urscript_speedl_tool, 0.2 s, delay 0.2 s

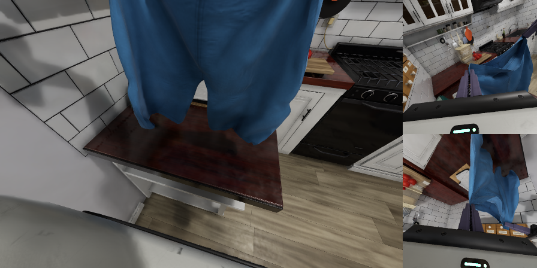R 177 -84 320, -31 67 68, -91 0 -42, 3. L -132 -79 413, 69 25 68, 66 17 -73, 3. Base. Head 14 49. Camera 1324, 0 75 66, 100 0 0

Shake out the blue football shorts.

speedl(in_tool([0.000, 0.000, 0.000, 0.00, 0.00, 0.00]), a=5) # right
rq_move(248) # right
speedl(in_tool([0.000, 0.000, 0.000, 0.00, 0.00, 0.00]), a=5) # left
rq_move(255) # left
set_base([0.000, 0.000, 0.00])
set_head([0.00, 0.00])
